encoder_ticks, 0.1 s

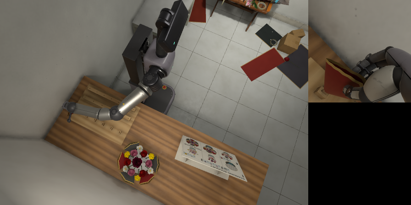R joints 110 108 -100 61 83 -43 16, -410 -525 155, 0 -3 -100, -100 -1 0, 23, tips 13 21 104, 17 56 105, 3 58 105, -11 57 102. Torso joints 828. Base. Camera 231 -488 1427, -9 21 -97, 90 44 1
3297,3274,912,2741,2994,1561,2230,23,13,21,104,17,56,105,3,58,105,-11,57,102,828,0,0,2048

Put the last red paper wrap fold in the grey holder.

3297,3274,912,2740,2994,1561,2230,18,13,23,104,17,53,105,3,54,105,-11,53,102,828,0,0,2048
